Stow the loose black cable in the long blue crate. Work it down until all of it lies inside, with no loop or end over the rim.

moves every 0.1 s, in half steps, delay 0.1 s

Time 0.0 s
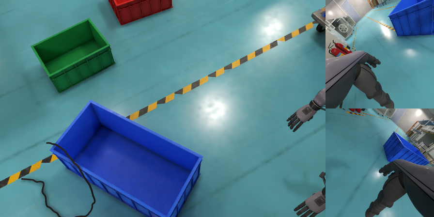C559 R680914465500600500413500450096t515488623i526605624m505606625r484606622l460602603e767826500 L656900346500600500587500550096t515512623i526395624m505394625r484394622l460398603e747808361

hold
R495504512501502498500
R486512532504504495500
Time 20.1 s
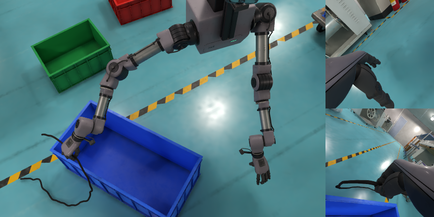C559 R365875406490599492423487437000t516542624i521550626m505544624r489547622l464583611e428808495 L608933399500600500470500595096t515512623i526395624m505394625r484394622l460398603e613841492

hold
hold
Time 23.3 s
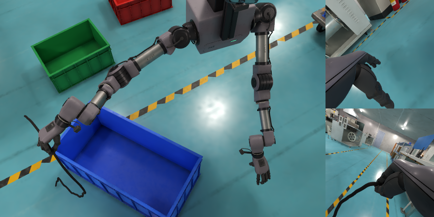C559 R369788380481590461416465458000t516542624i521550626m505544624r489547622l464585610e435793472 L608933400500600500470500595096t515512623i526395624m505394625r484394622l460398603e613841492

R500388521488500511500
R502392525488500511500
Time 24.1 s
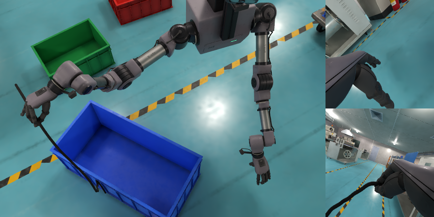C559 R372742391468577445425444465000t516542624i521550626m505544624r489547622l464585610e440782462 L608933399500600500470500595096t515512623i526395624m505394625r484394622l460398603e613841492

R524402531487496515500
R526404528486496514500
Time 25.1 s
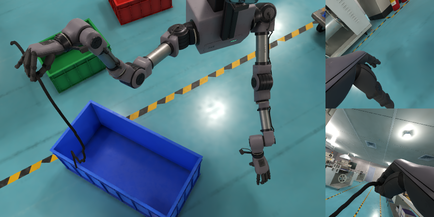C559 R388694405456552427444421477000t516542624i521550626m505544624r489547622l464585610e457759450 L608933399500600500470500595096t515512623i526395624m505394625r484394622l460398603e613841492

R540430524489496509500
R540434524489496509500
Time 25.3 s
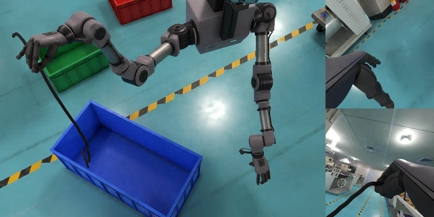C559 R392686407455548425447418479000t516542624i521550626m505544624r489547622l464585610e461754449 L608933399500600500470500595096t515512623i526395624m505394625r484394622l460398603e613841492

R543434523489496509500
R542440522489498509500
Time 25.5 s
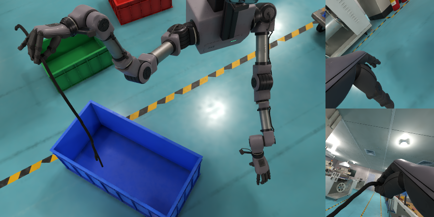C559 R397679410455544422450415481000t516542624i521550626m505544624r489547622l464585610e465750449 L608933399500600500470500595096t515512623i526395624m505394625r484394622l460398603e613841492

R540440524489496507500
R540442524491496508500
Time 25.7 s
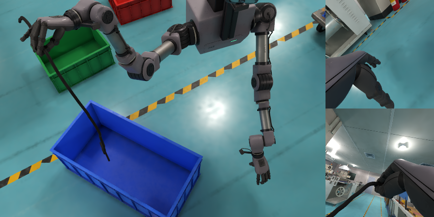C559 R402671413454538420453413485000t516542624i521550626m505544624r489548622l464585610e468746449 L608933399500600500470500595096t515512623i526395624m505394625r484394622l460398603e613841492

R539444525491496508500
R538446527491498508500
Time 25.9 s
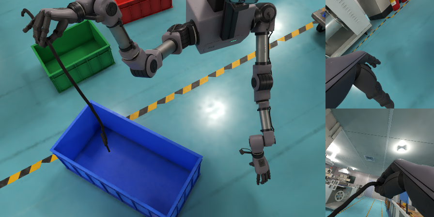C559 R406664415454534418456411487000t516542624i521550626m505544624r489548622l464585610e472742449 L608933399500600500470500595096t515512623i526395624m505394625r484394622l460398603e613841492

R535452524492498506500
R532460521495498506500
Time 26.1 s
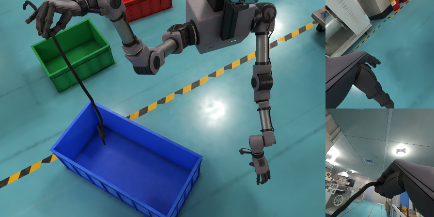C559 R409660418454532417458410489000t516542624i521550626m505544624r489548622l464585610e475738450 L608933399500600500470500595096t515512623i526395624m505394625r484394622l460398603e613841492

R523468519496498505500
R511482509496498502500
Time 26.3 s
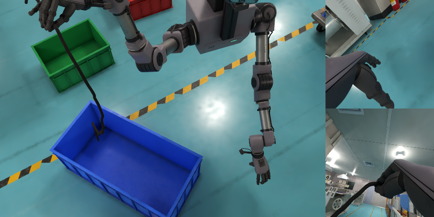C559 R412656420454529416460409490000t516542624i521550626m505544624r489548622l464585610e477735450 L608933399500600500470500595096t515512623i526395624m505394625r484394622l460398603e613841492

R503494503
hold
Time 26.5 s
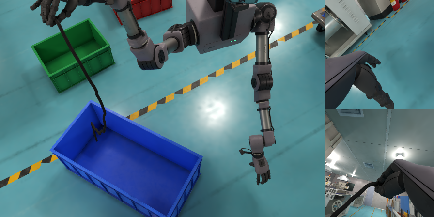C559 R413655421454528416460409491000t516542624i521550626m505544624r489548622l464585610e477735451 L608933399500600500470500595096t515512623i526395624m505394625r484394622l460398603e613841492

R500500500
hold
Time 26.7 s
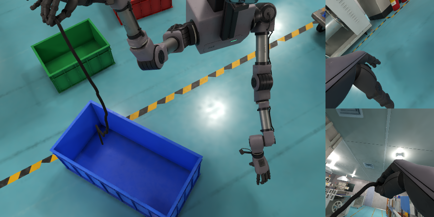C559 R413655421454528416460409491000t516542624i521550626m505544624r489548622l464585610e477735451 L608933399500600500470500595096t515512623i526395624m505394625r484394622l460398603e613841492

hold
hold
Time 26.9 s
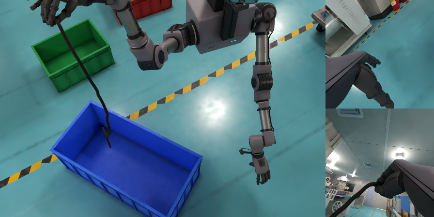C559 R413655421454528415460409491000t516542624i521550626m505544624r489548622l464585610e477735450 L608933399500600500470500595096t515512623i526395624m505394625r484394622l460398603e613841492

hold
hold
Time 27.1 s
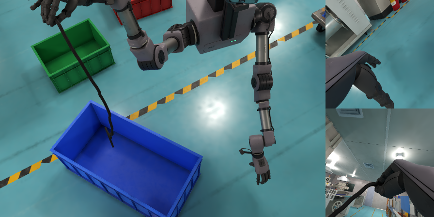C559 R413655421454528415460409491000t516542624i521550626m505544624r489548622l464585610e477735450 L608933399500600500470500595096t515512623i526395624m505394625r484394622l460398603e613841492

hold
hold
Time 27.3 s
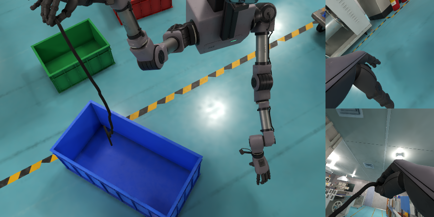C559 R413655421454528415460409491000t516542624i521550626m505544624r489548622l464585610e477735450 L608933399500600500470500595096t515512623i526395624m505394625r484394622l460398603e613841492

hold
hold
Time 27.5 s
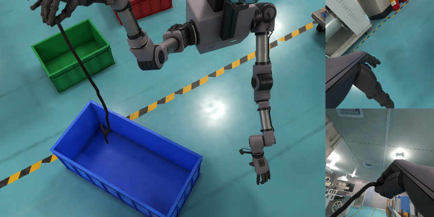C559 R413655421454528415460409491000t516542624i521550626m505544624r489548622l464585610e477735450 L608933399500600500470500595096t515512623i526395624m505394625r484394622l460398603e613841492

hold
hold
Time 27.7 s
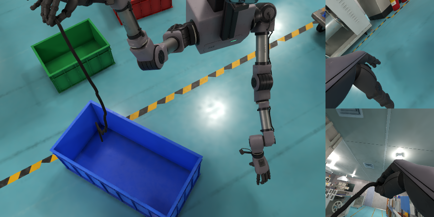C559 R413655421454528415460409491000t516542624i521550626m505544624r489548622l464585610e477735450 L608933399500600500470500595096t515512623i526395624m505394625r484394622l460398603e613841492

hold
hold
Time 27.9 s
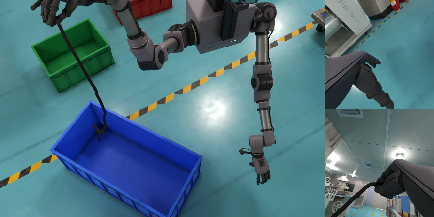C559 R413655421454528415460409491000t516542624i521550626m505544624r489548622l464585610e477735450 L608933399500600500470500595096t515512623i526395624m505394625r484394622l460398603e613841492

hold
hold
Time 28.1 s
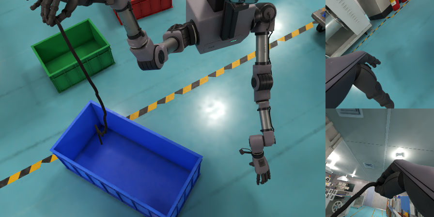C559 R413655421454528415460409491000t516542624i521550626m505544624r489548622l464585610e477735450 L608933399500600500470500595096t515512623i526395624m505394625r484394622l460398603e613841492

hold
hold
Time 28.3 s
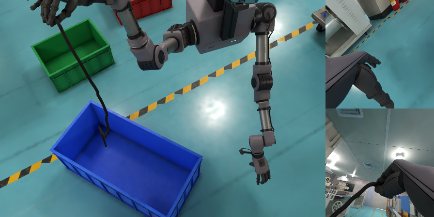C559 R413655421454528415460409491000t516542624i521550626m505544624r489548622l464585610e477735450 L608933399500600500470500595096t515512623i526395624m505394625r484394622l460398603e613841492

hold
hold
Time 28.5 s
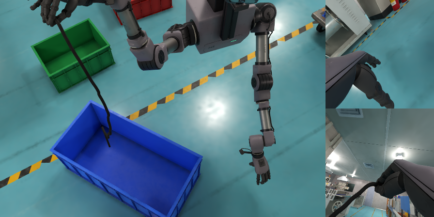C559 R413655421454528415460409491000t516542624i521550626m505544624r489548622l464585610e477735450 L608933399500600500470500595096t515512623i526395624m505394625r484394622l460398603e613841492

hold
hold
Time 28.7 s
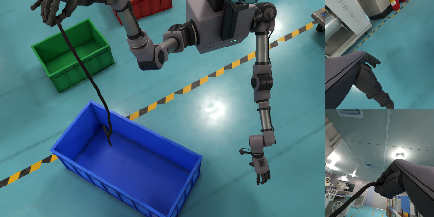C559 R413655421454528415460409491000t516542624i521550626m505544624r489548622l464585610e477735450 L608933399500600500470500595096t515512623i526395624m505394625r484394622l460398603e613841492

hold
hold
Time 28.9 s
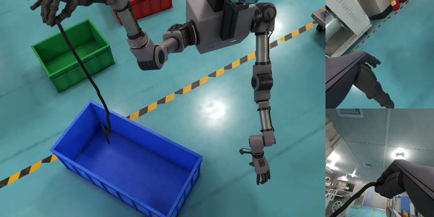C559 R413655421454528415460409491000t516542624i521550626m505544624r489548622l464585610e477735450 L608933399500600500470500595096t515512623i526395624m505394625r484394622l460398603e613841492

R512518495501500498500
R527540489504502498500
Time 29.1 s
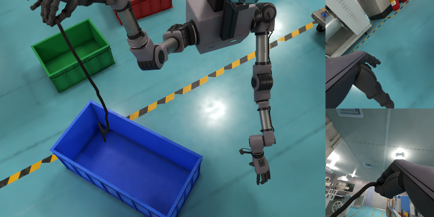C559 R413655421455528415460409491000t516542624i521550626m505544624r489548622l464585610e477737450 L608933399500600500470500595096t515512623i526395624m505394625r484394622l460398603e613841492

R544564482504502498500
R555578481505502497500
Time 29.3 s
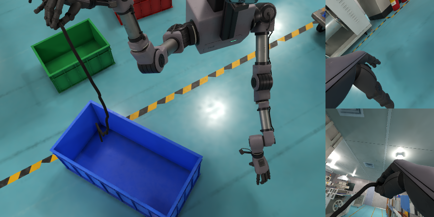C559 R418663419454530416460409490000t516542624i521550626m505544624r489548622l464585610e477744446 L608933399500600500470500595096t515512623i526395624m505394625r484394622l460398603e613841492

R560586482508502496500
R561590483508502496500
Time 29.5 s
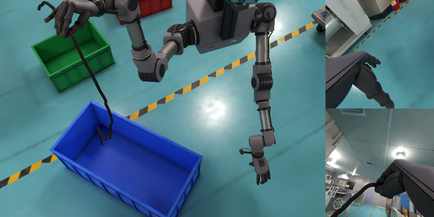C559 R425672417453532418459410488000t516542624i521550626m505544624r489548622l464585610e477753442 L608933399500600500470500595096t515512623i526395624m505394625r484394622l460398603e613841492

R560594482510500498500
R557594482510500498500
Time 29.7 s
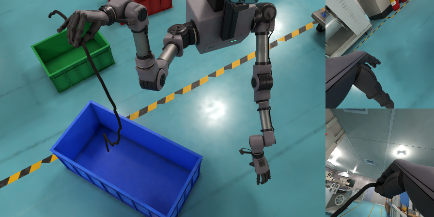C559 R430679416453534418458410487000t516542624i521550626m505544624r489548622l464585610e476764439 L608933399500600500470500595096t515512623i526395624m505394625r484394622l460398603e613841492

R552596481511500496500
R551598480511498496500
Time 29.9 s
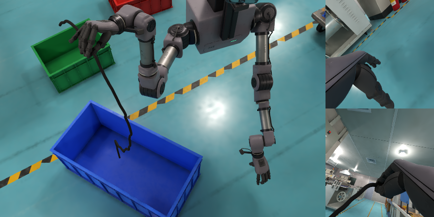C559 R436690414453537420458411484000t516542624i521550626m505544624r489548622l464585610e475774438 L608933399500600500470500595096t515512623i526395624m505394625r484394622l460398603e613841492

R547596482513498498500
R544598482514500496500
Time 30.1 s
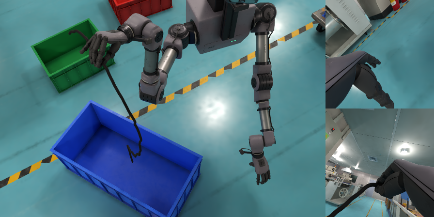C559 R443703412454541421457412479000t516542624i521550626m505544624r489548622l464585610e473783439 L608933399500600500470500595096t515512623i526395624m505394625r484394622l460398603e613841492

R540600481514500496500
R535602483514500496500
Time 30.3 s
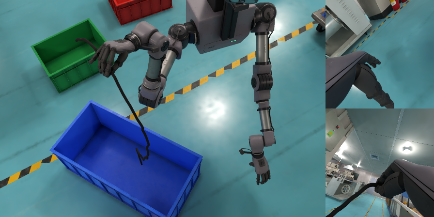C559 R446711410454544423456413476000t516542624i521550626m505544624r489548622l464585610e471792441 L608933399500600500470500595096t515512623i526395624m505394625r484394622l460398603e613841492

R531602485514500496500
R529604485515500494500
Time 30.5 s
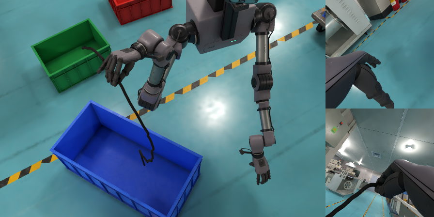C559 R450722409454548425455415472000t516542624i521550626m505544624r489548622l464585610e468801444 L608933399500600500470500595096t515512623i526395624m505394625r484394622l460398603e613841492

R524604487517502496500
R523608488517502496500
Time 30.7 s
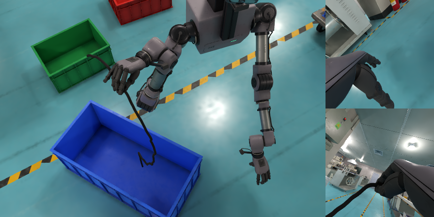C559 R453734407455553428454417468000t516542624i521550626m505544624r489548622l464585610e466808448 L608933399500600500470500595096t515512623i526395624m505394625r484394622l460398603e613841492

R520608488517502496500
R516606490518502494500
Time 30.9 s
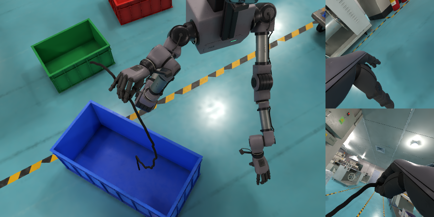C559 R456748406455558433452420463000t516542624i521550626m505544624r489547622l464585610e462816454 L608933399500600500470500595096t515512623i526395624m505394625r484394622l460398603e613841492

R512610489518502494500
R511610491519502496500
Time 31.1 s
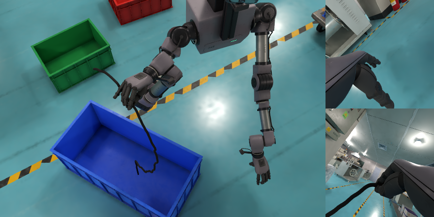C559 R457760405455563437450424459000t516542624i521550626m505544624r489547622l464585610e458821460 L608933399500600500470500595096t515512623i526395624m505394625r484394622l460398603e613841492

R508610491521502494500
R506608490521502491500
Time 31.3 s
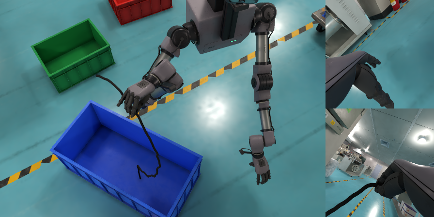C559 R458769405455567441450426455000t516542624i521550626m505544624r489547622l464585610e456826466 L608933399500600500470500595096t515512623i526395624m505394625r484394622l460398603e613841492

R503610490521502491500
R502610491521502491500
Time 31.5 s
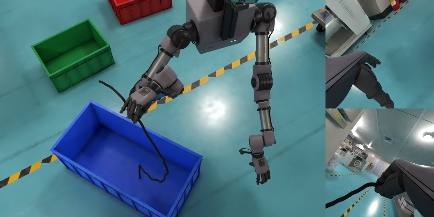C559 R459781404457572446447431450000t516542624i521550626m505544624r489547622l464585610e453830472 L608933399500600500470500595096t515512623i526395624m505394625r484394622l460398603e613841492

R498610493521502491500
R498612493522502492500
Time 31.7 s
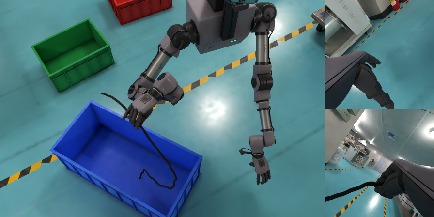C559 R459793403459577452445437446000t516542624i521550626m505544624r489547622l464585610e451832478 L608933399500600500470500595096t515512623i526395624m505394625r484394622l460398603e613841492

R496610492522500492500
R498612490521500491500
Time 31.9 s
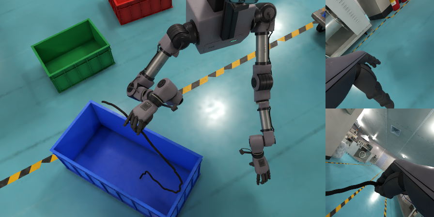C559 R458805403460582458443443442000t516542624i521550626m505544624r489547622l464585610e450835483 L608933399500600500470500595096t515512623i526395624m505394625r484394622l460398603e613841492

R495610490521498491500
R494612492519498490500
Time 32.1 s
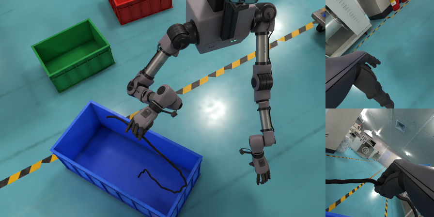C559 R458817402463586464441449438000t516542624i521550626m505544624r489547622l464585610e450838488 L608933399500600500470500595096t515512623i526395624m505394625r484394622l460398603e613841492

R492610494519496490500
R491612495519496490500t504531484m500495497
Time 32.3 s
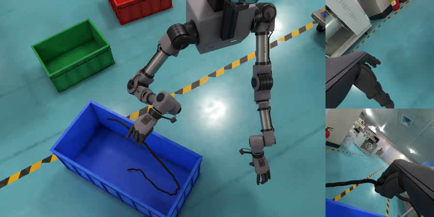C559 R458829401466589470440455434000t516542624i521550626m505542623r489547622l464585610e449839492 L608933399500600500470500595096t515512623i526395624m505394625r484394622l460398603e613841492

R491610495517496489500
R491606498516496487500
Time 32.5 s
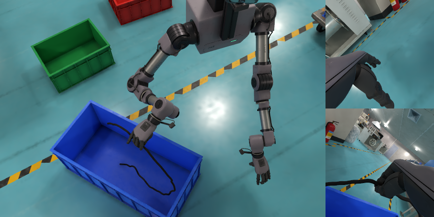C559 R457841401470592476440462430000t516542624i521550626m505542623r489547622l464585610e449841496 L608933399500600500470500595096t515512623i526395624m505394625r484394622l460398603e613841492

R492608501516494487500
R490610502516494487500
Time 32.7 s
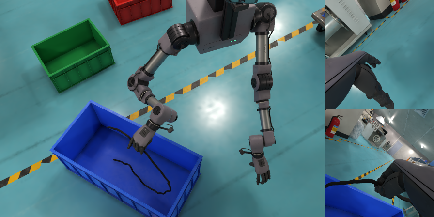C559 R456856401476596483439471426000t516542624i521550626m505542623r489547622l464585610e449842499 L608933399500600500470500595096t515512623i526395624m505394625r484394622l460398603e613841492

R489606504517494486500
R486608504516496484500
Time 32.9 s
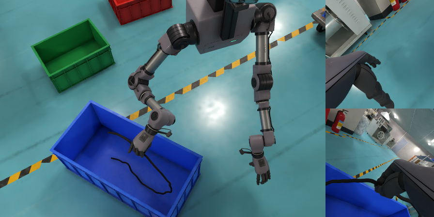C559 R455865401479597487439477424000t516542624i521550626m505542623r489547622l464585610e450843502 L608933399500600500470500595096t515512623i526395624m505394625r484394622l460398603e613841492

R484606507514496486500
R481602510513496488500
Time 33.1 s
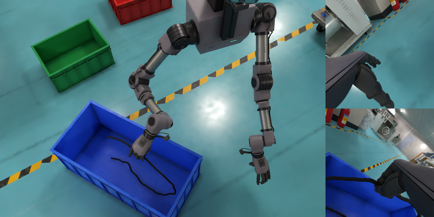C559 R453879402486599494440486421000t516542624i521550626m505542623r489547622l464585610e451845504 L608933399500600500470500595096t515512623i526395624m505394625r484394622l460398603e613841492

R476604513513496488500
R473602514513496488500
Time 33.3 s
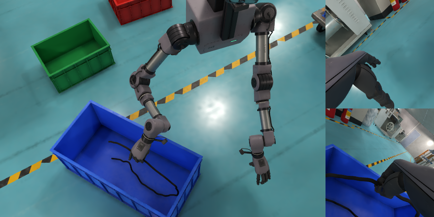C559 R452888403490599497440492420000t516542624i521550626m505542623r489547622l464585610e452846505 L608933399500600500470500595096t515512623i526395624m505394625r484394622l460398603e613841492

R470596517512496489500
R467592517512496489500
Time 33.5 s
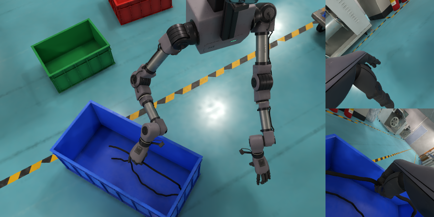C559 R448901406495600503442500419000t516542624i521550626m505543624r489547622l464585610e453846506 L608933399500600500470500595096t515512623i526395624m505394625r484394622l460398603e613841492

R464590522511498491500
R462586523509498492500
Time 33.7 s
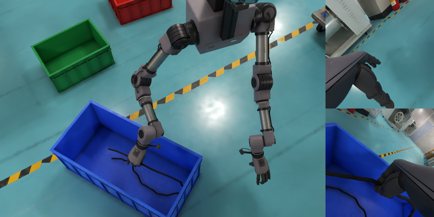C559 R445908407499600507442505418000t516542624i521550626m505543624r489547622l464585610e454847506 L608933399500600500470500595096t515512623i526395624m505394625r484394622l460398603e613841492

R464582527509498492500
R464580530508500494500
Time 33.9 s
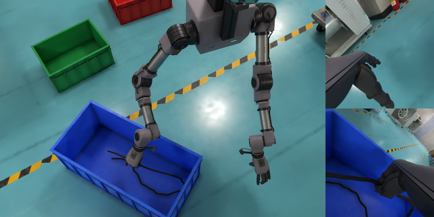C559 R442917410502599510443509418000t515542623i521550626m505543624r489547622l464585610e455848506 L608933399500600500470500595096t515512623i526395624m505394625r484394622l460398603e613841492

R464576533508500494500
R465574536508500494500
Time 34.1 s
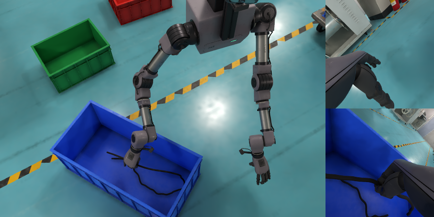C559 R437928415506599514444515419000t515542623i521550626m505544624r489548622l464585610e456849505 L608933399500600500470500595096t515512623i526395624m505394625r484394622l460398603e613841492

R466568537507500495500
R468568541505500497500
